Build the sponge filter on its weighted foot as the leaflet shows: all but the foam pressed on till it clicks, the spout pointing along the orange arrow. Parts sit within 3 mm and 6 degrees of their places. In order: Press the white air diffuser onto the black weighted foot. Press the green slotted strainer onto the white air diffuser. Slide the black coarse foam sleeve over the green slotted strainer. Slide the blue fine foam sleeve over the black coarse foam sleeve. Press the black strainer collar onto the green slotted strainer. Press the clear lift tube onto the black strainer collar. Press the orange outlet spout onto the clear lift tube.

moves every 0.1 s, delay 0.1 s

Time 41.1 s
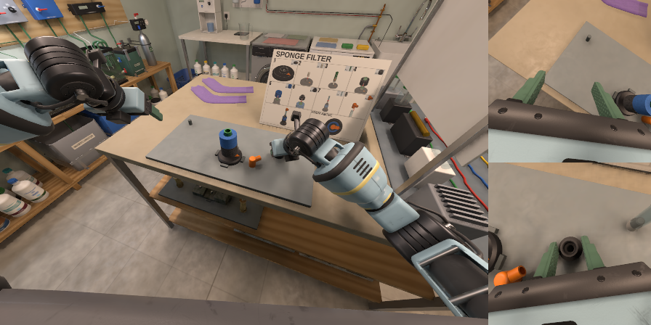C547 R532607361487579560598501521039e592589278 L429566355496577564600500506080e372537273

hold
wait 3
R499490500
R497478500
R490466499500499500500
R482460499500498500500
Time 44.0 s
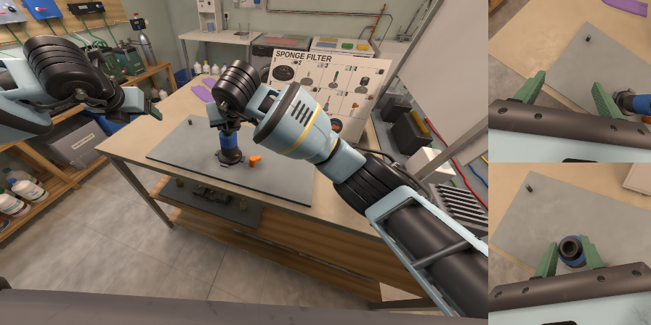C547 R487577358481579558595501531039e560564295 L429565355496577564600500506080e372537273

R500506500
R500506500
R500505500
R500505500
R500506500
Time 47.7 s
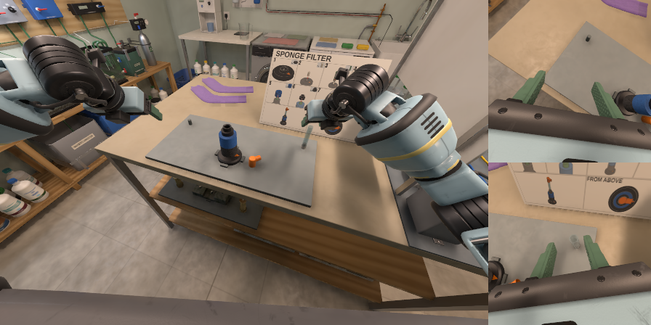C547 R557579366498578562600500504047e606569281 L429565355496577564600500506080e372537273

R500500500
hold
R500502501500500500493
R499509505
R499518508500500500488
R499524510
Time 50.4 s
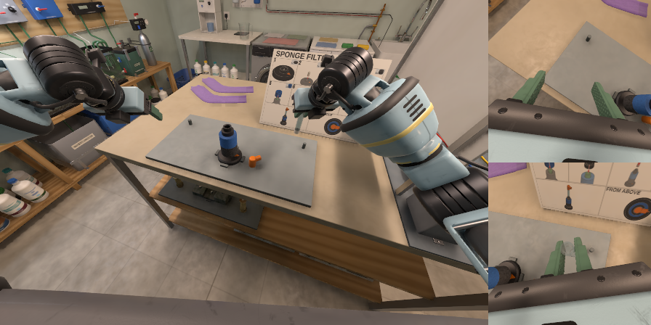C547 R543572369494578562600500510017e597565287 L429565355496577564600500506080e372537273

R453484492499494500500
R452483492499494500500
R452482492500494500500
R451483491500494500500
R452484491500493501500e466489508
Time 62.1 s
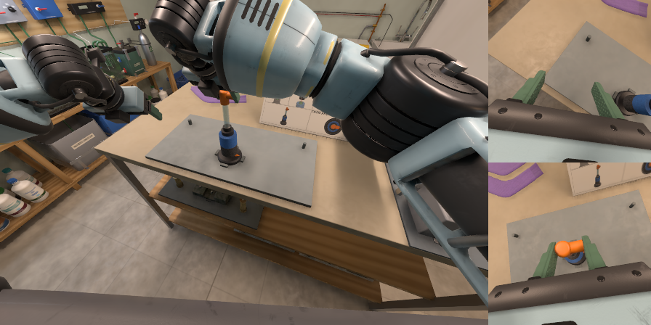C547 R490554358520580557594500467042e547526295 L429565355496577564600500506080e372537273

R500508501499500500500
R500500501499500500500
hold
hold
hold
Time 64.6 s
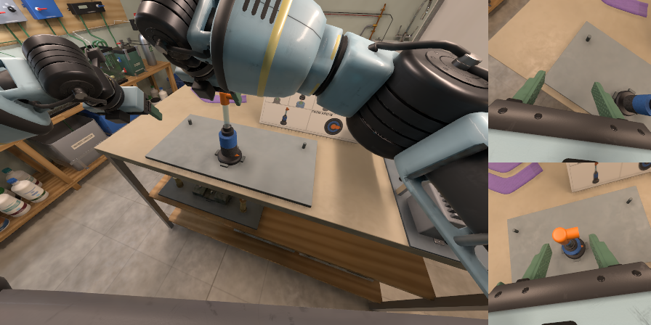C547 R488551350520580557594501467065e549522294 L429565355496577564600500506080e372536272

R532474479e535460488
R540489484e542476492
R540506486
R532514490
R521513494
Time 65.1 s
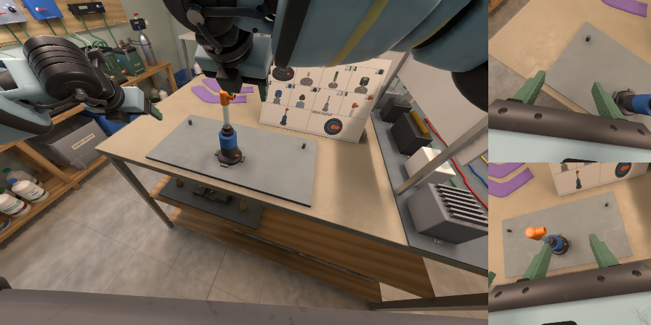C547 R504543338520579557594501467065e569508290 L429565355496577564600500506080e372537273

R510507497
hold
hold
hold
hold
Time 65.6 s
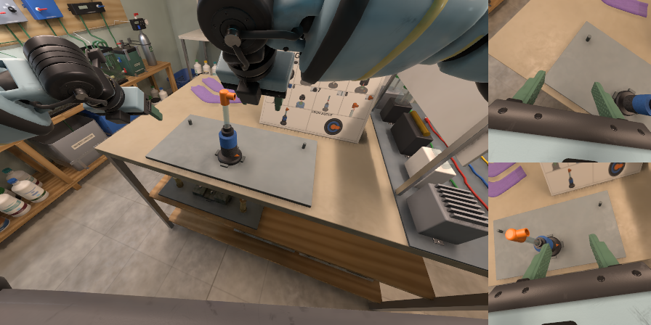C547 R510546336520580557594500467065e575509290 L429565355496577564600500506080e372537273

hold
hold
hold
hold
hold
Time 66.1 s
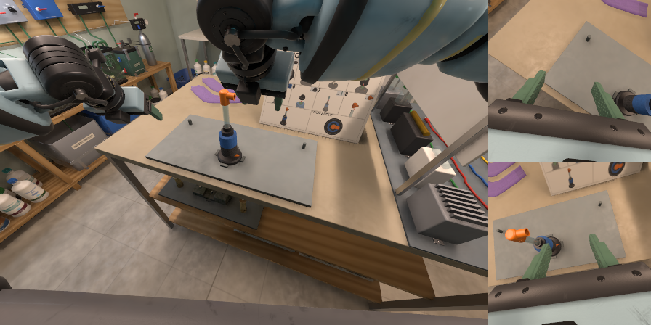C547 R510546336520580557594500467065e575509290 L429565355496577564600500506080e372537273

done
